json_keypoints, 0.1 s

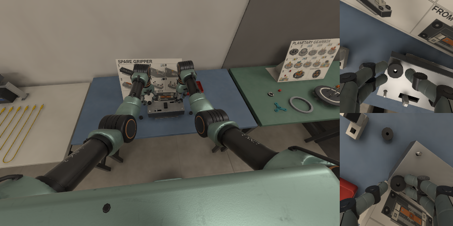R 636 -135 902, 0 0 -100, -61 80 0, 26, tips 0 -22 145, 12 21 146, -12 21 146. L 633 76 902, 0 0 -100, 30 -95 0, 27, tips 0 22 146, 12 -21 147, -12 -22 147. Base. Camera 125 -7 1530, 54 -5 -84, -10 -100 0
{"right": {"points": [636.2, -134.8, 1022.5, 650.0, -152.9, 902.4, 622.1, -116.3, 902.5], "thumb": [0.0, -22.1, 145.2], "index": [11.5, 20.8, 146.1], "middle": [-11.5, 21.3, 146.5]}, "left": {"points": [633.3, 76.5, 1022.5, 640.0, 53.7, 902.5, 625.7, 98.3, 902.4], "thumb": [0.0, 22.5, 145.6], "index": [11.5, -21.5, 146.9], "middle": [-11.5, -21.6, 146.7]}, "base": [0.0, 0.0, 0.000]}

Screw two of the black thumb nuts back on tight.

{"right": {"points": [637.1, -133.7, 1017.1, 657.9, -142.9, 897.1, 615.6, -124.2, 897.2], "thumb": [0.0, -22.3, 145.2], "index": [11.5, 20.4, 146.0], "middle": [-11.5, 21.4, 146.4]}, "left": {"points": [634.1, 77.4, 1017.1, 650.6, 60.6, 897.1, 616.9, 92.8, 897.1], "thumb": [0.0, 21.7, 145.9], "index": [11.5, -20.9, 146.8], "middle": [-11.5, -21.1, 146.6]}}
